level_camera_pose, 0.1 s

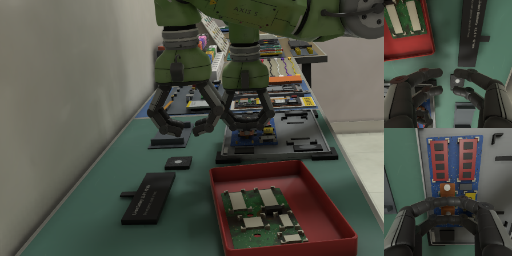R 89 300 951, -2 100 6, 99 3 -12, 0, tips 18 -6 129, 18 4 129, -18 5 127, -18 -6 128. L -26 246 784, 0 100 0, -99 0 12, 18, tips 18 17 131, 18 -17 130, -18 -17 130, -18 17 130. Base. Camera 324, -2 29 96, 100 8 0
R522575488498600506599503488000t500500500i500500500m500500500r500500500 L493562446500600500401500512018t500500500i500500500m500500500r500500500 B500500500

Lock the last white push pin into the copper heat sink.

R523577489500600504599500488000t500515490i500477482m500476484r500525484
